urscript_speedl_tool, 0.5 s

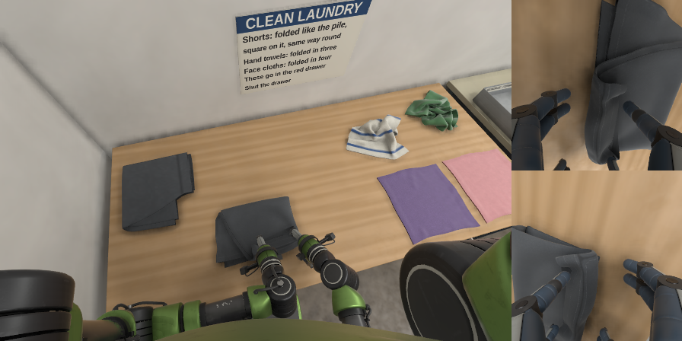R 154 857 195, -8 95 30, 55 29 -78, 75, tips 0 -47 146, 12 46 147, -12 46 147. L 25 857 162, -8 95 29, -28 -30 91, 75, tips 0 47 145, 12 -45 147, -12 -45 147. Base. Head -5 60. Camera 1705, 0 87 50, 100 0 0

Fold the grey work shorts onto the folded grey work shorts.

speedl(in_tool([0.027, -0.105, -0.048, -0.19, -0.06, 0.00]), a=5) # right
rq_move(127) # right
set_thumb([0.000, 0.012, 0.000]) # right
set_index([0.000, -0.010, 0.000]) # right
set_middle([0.000, -0.010, 0.000]) # right
speedl(in_tool([0.035, 0.109, -0.050, 0.17, 0.00, 0.00]), a=5) # left
rq_move(127) # left
set_thumb([0.000, -0.013, 0.000]) # left
set_index([0.000, 0.006, 0.000]) # left
set_middle([0.000, 0.010, -0.001]) # left
set_base([0.000, 0.000, 0.000])
set_head([0.00, 0.00])
